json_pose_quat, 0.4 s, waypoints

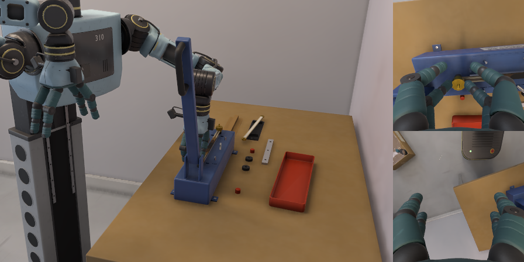R 330 -262 304, 0 0 -100, 0 100 0, 112, tips 19 -66 131, 19 66 131, -19 66 131, -19 -66 131. L 410 113 103, -7 -2 -100, -24 97 0, 36, tips 19 26 131, 19 -26 131, -19 -18 133, -19 18 133. Base. Camera 1035 -813 640, -51 77 -38, 82 57 3
{"right": {"position": [0.330, -0.262, 0.304], "rotation": [0.001, 0.000, -1.000, -0.001], "gripper": 0.112, "thumb": [0.019, -0.066, 0.131], "index": [0.019, 0.066, 0.131], "middle": [-0.019, 0.066, 0.131], "ring": [-0.019, -0.066, 0.131]}, "left": {"position": [0.410, 0.113, 0.103], "rotation": [0.035, 0.123, -0.992, 0.004], "gripper": 0.036, "thumb": [0.019, 0.026, 0.131], "index": [0.019, -0.026, 0.131], "middle": [-0.019, -0.018, 0.133], "ring": [-0.019, 0.018, 0.133]}, "base": [0.000, 0.000, 0.000]}

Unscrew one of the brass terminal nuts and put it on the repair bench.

{"right": {"position": [0.329, -0.262, 0.304]}, "left": {"position": [0.410, 0.121, 0.103], "rotation": [0.035, -0.088, -0.996, -0.003], "gripper": 0.040, "thumb": [0.019, 0.027, 0.131], "index": [0.019, -0.027, 0.131], "middle": [-0.019, -0.021, 0.133], "ring": [-0.019, 0.021, 0.133]}}
